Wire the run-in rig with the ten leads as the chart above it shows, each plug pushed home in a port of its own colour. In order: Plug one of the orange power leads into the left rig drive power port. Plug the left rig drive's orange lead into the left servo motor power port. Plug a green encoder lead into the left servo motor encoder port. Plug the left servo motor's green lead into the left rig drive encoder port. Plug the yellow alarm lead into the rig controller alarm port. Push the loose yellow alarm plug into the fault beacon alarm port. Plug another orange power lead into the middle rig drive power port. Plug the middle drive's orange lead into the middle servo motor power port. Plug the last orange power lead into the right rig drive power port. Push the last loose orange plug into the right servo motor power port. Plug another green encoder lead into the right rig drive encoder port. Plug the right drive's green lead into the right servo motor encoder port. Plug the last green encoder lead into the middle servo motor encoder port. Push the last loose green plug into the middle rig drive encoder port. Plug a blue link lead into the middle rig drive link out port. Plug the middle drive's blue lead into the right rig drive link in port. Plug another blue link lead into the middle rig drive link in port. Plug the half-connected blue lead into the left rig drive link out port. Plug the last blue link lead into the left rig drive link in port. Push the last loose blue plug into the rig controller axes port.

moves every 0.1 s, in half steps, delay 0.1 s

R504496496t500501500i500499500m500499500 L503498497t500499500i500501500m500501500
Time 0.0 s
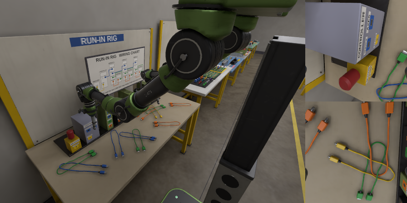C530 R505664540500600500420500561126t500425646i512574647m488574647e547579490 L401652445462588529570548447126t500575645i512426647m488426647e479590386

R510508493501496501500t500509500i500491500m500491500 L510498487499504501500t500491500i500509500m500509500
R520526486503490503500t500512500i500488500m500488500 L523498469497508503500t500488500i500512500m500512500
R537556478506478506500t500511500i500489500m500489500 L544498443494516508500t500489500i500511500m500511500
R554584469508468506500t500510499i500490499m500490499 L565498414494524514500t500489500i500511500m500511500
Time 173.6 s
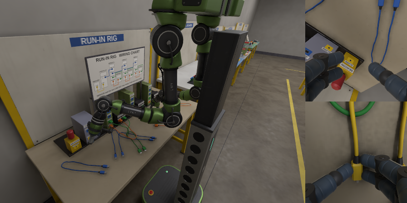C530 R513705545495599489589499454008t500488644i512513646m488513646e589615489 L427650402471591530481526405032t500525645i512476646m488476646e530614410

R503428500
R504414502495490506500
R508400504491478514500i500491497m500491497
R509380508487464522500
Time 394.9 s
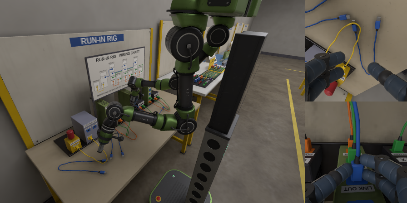C530 R467674537486599497453491412011t500486645i512514646m488515647e548601499 L443651389472591531481527405030t500524645i512477646m488477647e546614398

Rt500492501i500507501m500506500
Rt500496500i500503500m500503500
Rt500499500m500501500
hold
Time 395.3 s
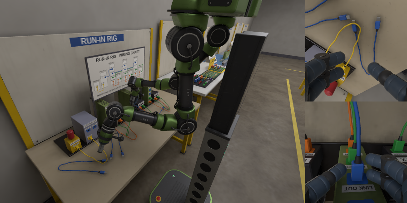C530 R467674537486599497453491412026t500478645i512521646m488521646e548601499 L443651389472591531481527405030t500524645i512477646m488477647e546614398

R503496498
R510484493
R521470487
R542462479
R565462474500502500500
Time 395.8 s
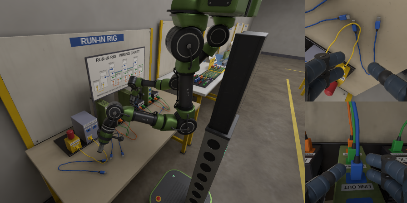C530 R468671536486599497453491412026t500478646i512521646m488521646e551603498 L443651389472591531481527405030t500524645i512477646m488477647e546614398

R600474474500514497500
R629488477499528496500
R651502489500542493500
R660510501500550493500
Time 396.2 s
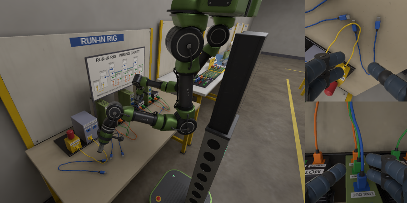C530 R483667532486599498446491416026t500478646i512521646m488521646e566610494 L443651389472591531481527405030t500524645i512477646m488477647e546614398

R659516527498552491500
R653520549498554491500
R642524574500554493500
R635526589501554492500
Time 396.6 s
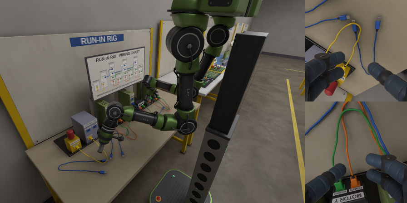C530 R507670536490599501425493435026t500478646i512521646m488521646e580614492 L443651389472591531481527405030t500524645i512477646m488477647e546614398

R631526600502554493500
R627526602502554493500
R626524604504554495500
R626524604504554495500
